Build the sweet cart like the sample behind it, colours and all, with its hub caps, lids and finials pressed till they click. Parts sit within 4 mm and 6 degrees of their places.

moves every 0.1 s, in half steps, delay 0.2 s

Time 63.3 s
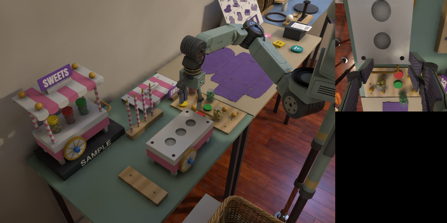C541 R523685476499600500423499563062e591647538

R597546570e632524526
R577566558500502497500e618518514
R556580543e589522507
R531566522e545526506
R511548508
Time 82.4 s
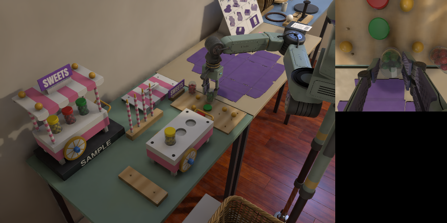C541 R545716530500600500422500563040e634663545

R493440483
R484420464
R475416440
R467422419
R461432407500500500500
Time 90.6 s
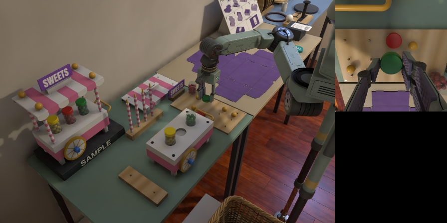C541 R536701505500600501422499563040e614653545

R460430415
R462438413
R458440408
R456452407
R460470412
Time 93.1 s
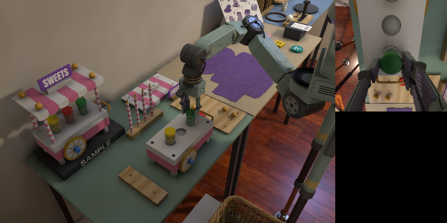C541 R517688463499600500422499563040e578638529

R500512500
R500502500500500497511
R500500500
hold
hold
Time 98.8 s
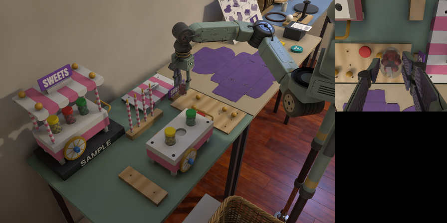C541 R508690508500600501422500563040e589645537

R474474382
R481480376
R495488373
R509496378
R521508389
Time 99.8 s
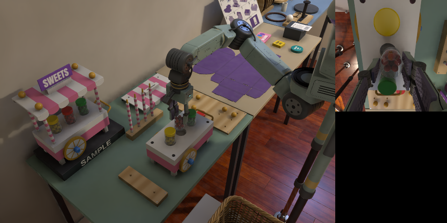C541 R506688451500600500422500563040e565637519

hold
hold
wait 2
R500502500
R499506502
R499510502
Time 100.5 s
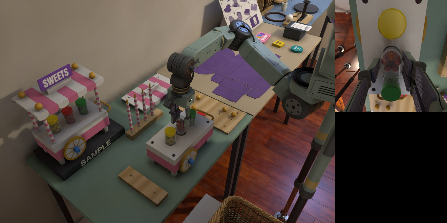C541 R507689450500600500422500563040e565637519

R500510500
R500510500
R500510500
R500510500
R500510500
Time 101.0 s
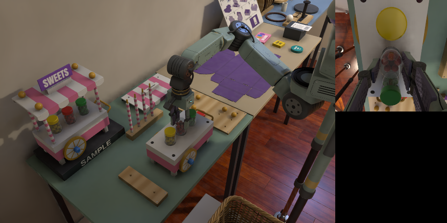C541 R506691450500600500422500563040e564638519

R500508500
R500508500
hold
R500502500
hold
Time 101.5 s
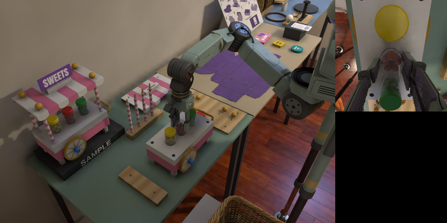C541 R506693451500600500422500563040e564639520

hold
R500502500500500500511
hold
hold
hold
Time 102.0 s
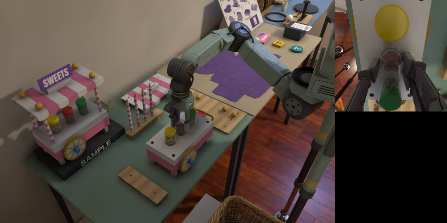C541 R506694451500600500422500563044e564639520

hold
hold
R500492500
R500478500
R500460503500500500503
R498448506
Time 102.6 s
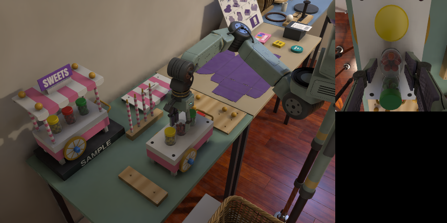C541 R506692450500600500422500563051e564638519

R497450528500496500500
R493458564500490500500
R498478595500482500500
R512502610500472500500
R532522609500464500500
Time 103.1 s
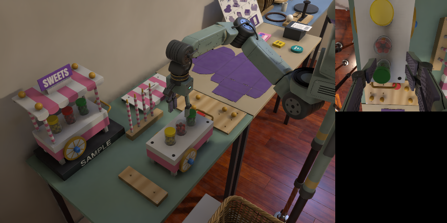C541 R506680463500600500418500557054e571637524

R547536603501458498500
R557550595503454500500
R563560583501454498500e591538548
R567570575500454500500e595532539
R565580567500456500500
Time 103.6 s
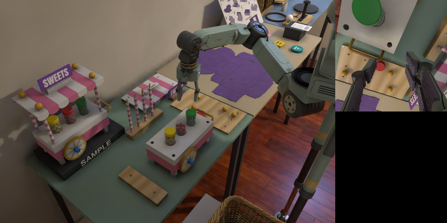C541 R519691490500600500402500521054e592649539

R556586553501464498500
R541590539501474498500
R524578525501482498500
R510556510
R503534502
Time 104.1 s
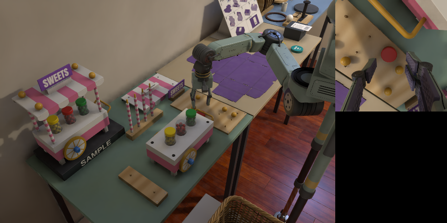C541 R532714504500600500400500490054e611663546

hold
R500502500
hold
hold
R497514500499500502500
R497528500
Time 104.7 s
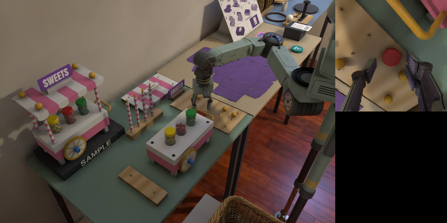C541 R532718504500600500401500490054e611665547

R497534500
R500532500500500500460
R500522500500500500460
R500508500500500500460
R500502500500500500460
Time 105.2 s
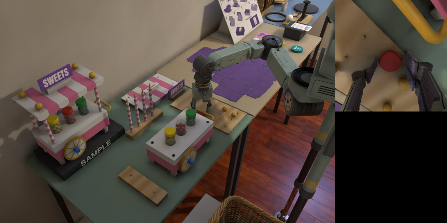C541 R532725504500600500401500490051e611669547

R500500500500500500460
hold
hold
hold
hold
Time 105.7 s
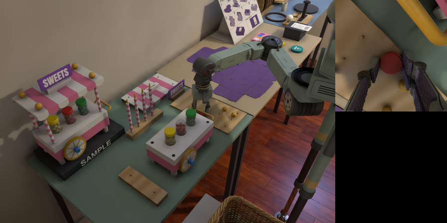C541 R532726504500600500401500490040e611669547

R500486500
R498468499
R494442498
R488416496
R478400486500502500500
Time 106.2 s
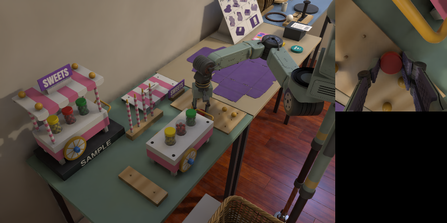C541 R531721504500600500401500490040e611665547

R468396477500504500500
R462402460500506500500
R462408443500508500500
R466422424500510500500
R471440410500514500500
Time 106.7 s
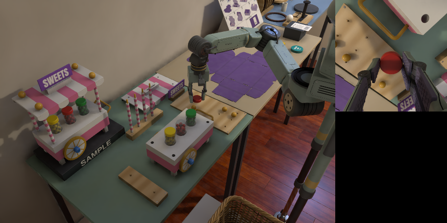C541 R524695497500600500400500493040e598650542

R472456396500516500500
R473472394500516500500
R470484392500516500500
R462494391499514502500
R460504405497512500500
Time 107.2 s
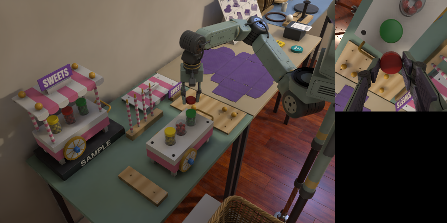C541 R516681471500600501400500507040e579637529

R464512427497510500500e437508457
R473516456499506502500e452526475
R485516479e471528492
R495510494e488516499
Re497506500
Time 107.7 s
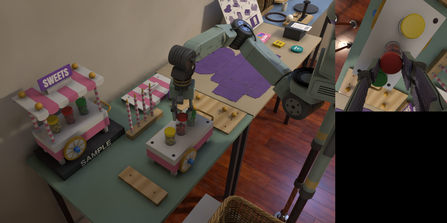C541 R507683451500600500401500516040e564639519

hold
hold
R500504503
R500508503
R499510502
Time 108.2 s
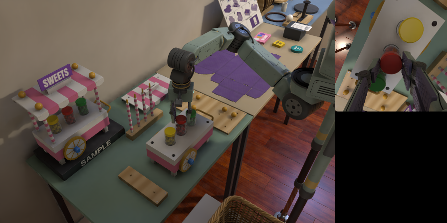C541 R507685451500600500401500515040e564640519

R498512499
R500514500
R500514500
R500514500
R500516500
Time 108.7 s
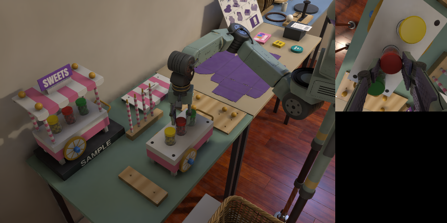C541 R507688451499600500401499515040e564641520

R500522500
R500526500
hold
hold
R500512500
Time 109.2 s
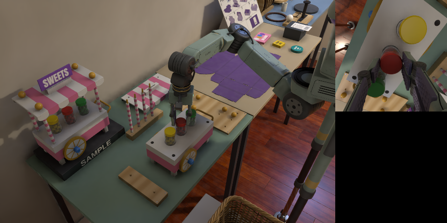C541 R507688451499600500401499516040e563641520

R500504500501500498511
R502500501
hold
hold
R500498500
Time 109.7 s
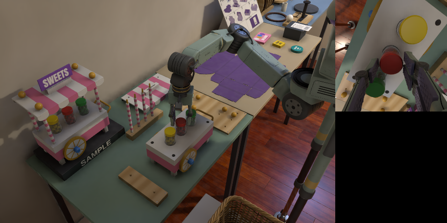C541 R507688451499600500401499516051e564641520

R498484499
R494468501
R472456504500502500500
R443454513500506500500
R414464524500510500500
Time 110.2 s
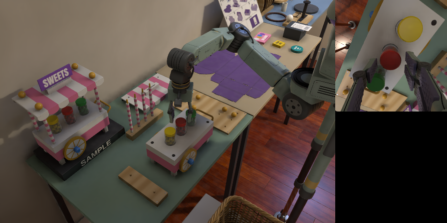C541 R504682451499600500401499516051e563639518

R389472534500512500476
R381476545500514500500
R384476552502516501500
R394476552502518501500
R401476552500518503500
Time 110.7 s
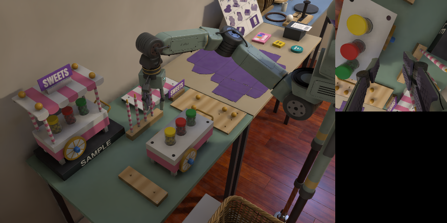C541 R476673461501600500404501528035e551638504

R416486545502516504500
R427496536503512502500
R444508526502508501500
R468520514
R488524506503502502500
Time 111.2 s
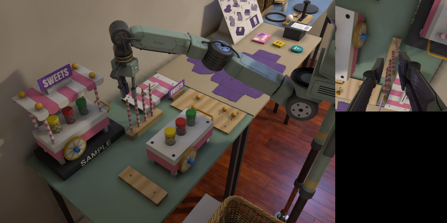C541 R455671472501600499408502540027e539640480

hold
R497504500
hold
hold
R502516501
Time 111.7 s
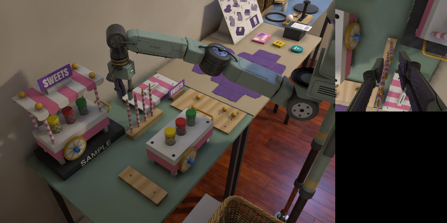C541 R453674473500600500409500541027e538642480

R500532503
R500556503
R500576500499500502500
R499588502
R499584502
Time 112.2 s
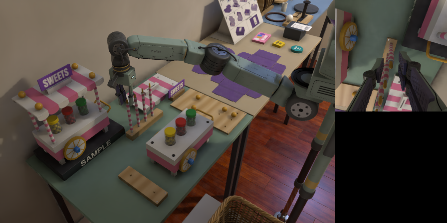C541 R453685473500600501409500541027e540646489

R500564500
R500538500500500500473
R503520500
R500508500
hold
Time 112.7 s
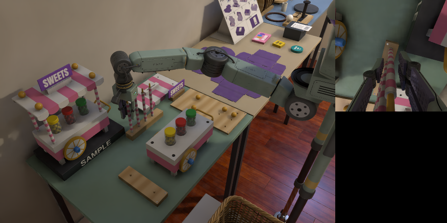C541 R454700473500600500409500541023e540653495

hold
hold
hold
hold
R500484500
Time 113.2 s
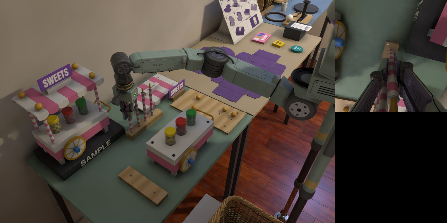C541 R453700473500600500409500541009e540653495

R501468498
R504450495
R505438489500496500500
R516424467500490500500
R530418445500484500500
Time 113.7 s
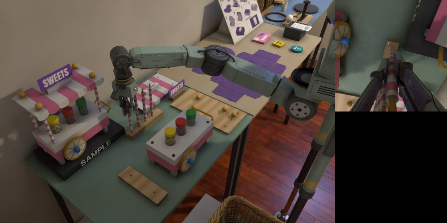C541 R454690472500600500408500540009e540648492

R542422424500478500500
R551432416498476499500
R558448413498476499500
R563458410498476499500
R571470408500476497500
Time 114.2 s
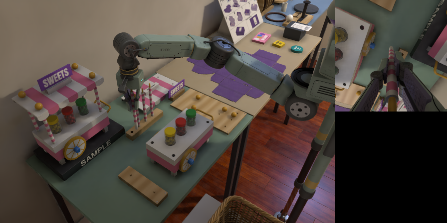C541 R466671452499600500402499521009e544638490

R578480409500476497500
R583490417498476499500
R587498420498478499500
R586506432498480499500
R576514446500482497500
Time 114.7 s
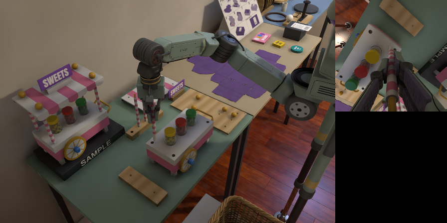C541 R487666429499600500400499499009e546633491

R552522469
R525524486498496499500
R507516497498498499500
hold
R500502500
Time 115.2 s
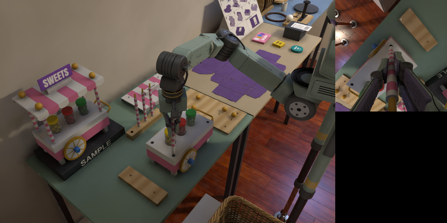C541 R499671421499600500401499490009e547634494

hold
hold
R498504499
R500508497
R501510498
R500510500
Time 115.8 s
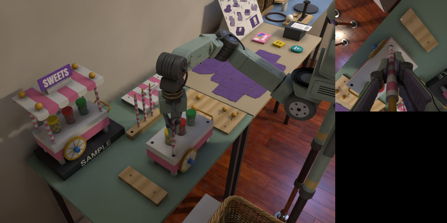C541 R499671421500600500401500490009e547635494

R499510502
R500510500
R500510500
R500510500
R500510500
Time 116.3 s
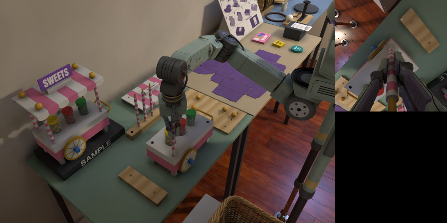C541 R499674420500600500401500489009e547636494

R500510500
R500510500
R500510500
R500510500
R500510500
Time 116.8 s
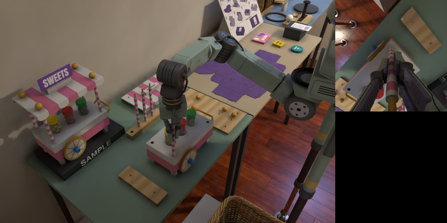C541 R499677420500600500401500489009e546637495

R500508500
R500510500
R500510500
R500510500
hold
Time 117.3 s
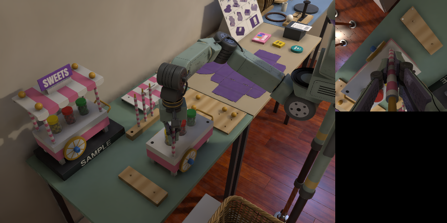C541 R499680420500600500401500490009e546638495

hold
R500500500
hold
hold
hold
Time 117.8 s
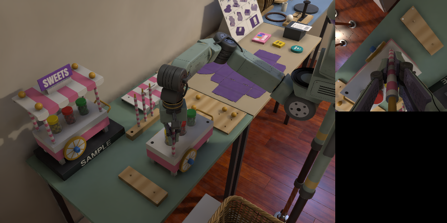C541 R499680420500600500401500490009e546638496

R500500500500500500517
hold
hold
hold
hold
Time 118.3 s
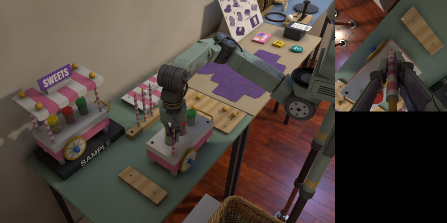C541 R499680420499600500401499490017e546638496

hold
R500496500
R500484500
R500468500
R500450500
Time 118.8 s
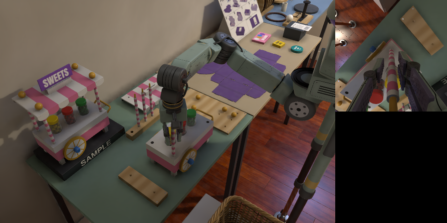C541 R499680420500600500401500490026e546638495

R500438500
R500436500
R500436500
R500436500
R498444506500500500503
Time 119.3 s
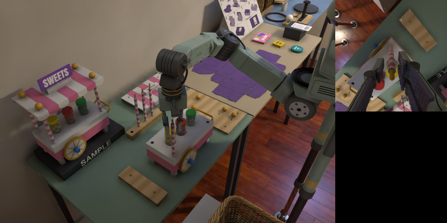C541 R499665421500600500401500489026e548631491

R492460519
R481482540
R468510568
R460532590
R454546598
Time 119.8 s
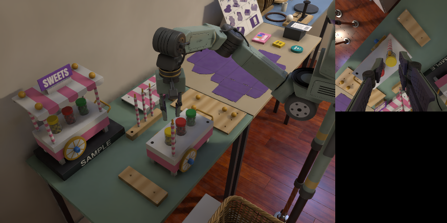C541 R496654427499600500401499489029e550629493

R453552596
R453554596
R448548596
R440540597
R435524594
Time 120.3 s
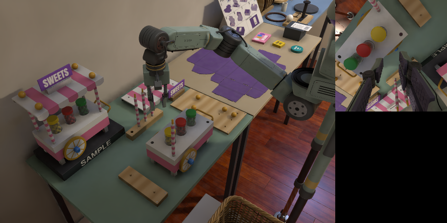C541 R484667453500600499401500489029e552638505

R427508591
R428496579
R437496563
R454502543
R476512520
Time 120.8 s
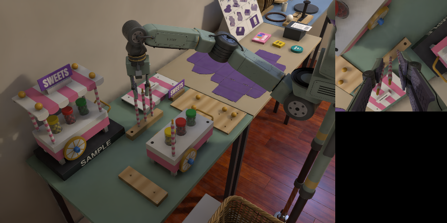C541 R465671477500600499401500490029e546641498

R490516503
R498510499502500501500
hold
hold
R498500499
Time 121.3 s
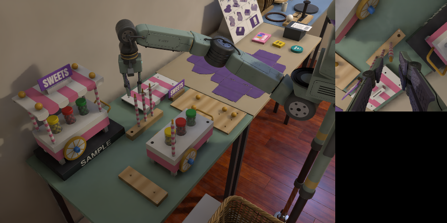C541 R461674481500600500401500489029e545642497

hold
R500506500
R500518500
R499538502
R499562502501500498500
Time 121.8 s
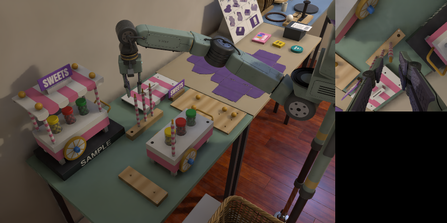C541 R460675481500600500401500490029e545643497

R500580500
R502586501
R502578501
R500556500
R498532499500500500471
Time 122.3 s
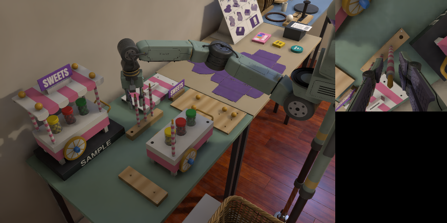C541 R461696482501600501401501490029e546653505

R500514500
hold
R500500500
R500500500
hold
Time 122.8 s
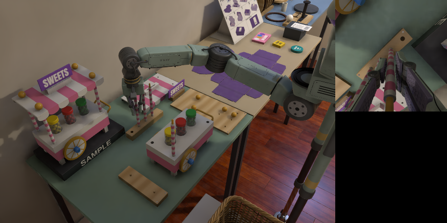C541 R460700482501600501401501490010e546655506

hold
hold
hold
R500486500
R500468500
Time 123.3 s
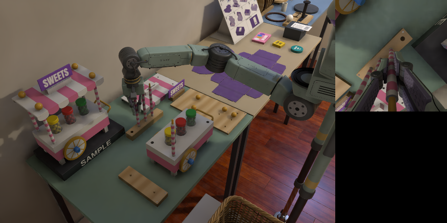C541 R460700482501600501401501490009e546655506

R501448498
R503436492
R511422471
R520414448
R530414428
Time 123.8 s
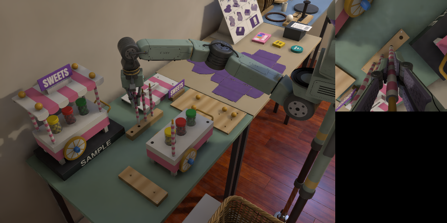C541 R461686479500600500401500490009e545648502

R535430417
R537442408
R541448402
R542458397
R539476405
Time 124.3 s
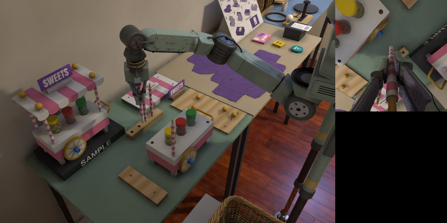C541 R471666456500600501401500490009e546637495

R532504422
R524526443
R512534469
R504534488
R500520500
